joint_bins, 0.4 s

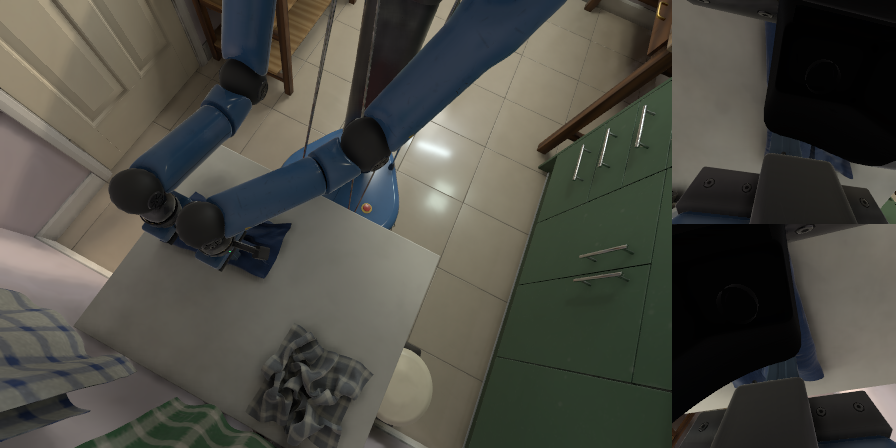R joints -1 21 87 1 -107 -88, 557 -200 810, 1 2 -100, 100 -1 1, 0. L joints -32 36 63 1 -98 -58, 558 -85 813, 1 -2 -100, -100 0 -1, 0. Torso joints 635. Base. Camera 605 140 1521, -30 -6 -95, -45 89 8

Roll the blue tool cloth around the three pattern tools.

128 118 136 128 129 128 0 125 118 139 128 127 131 0 128 128 128 128
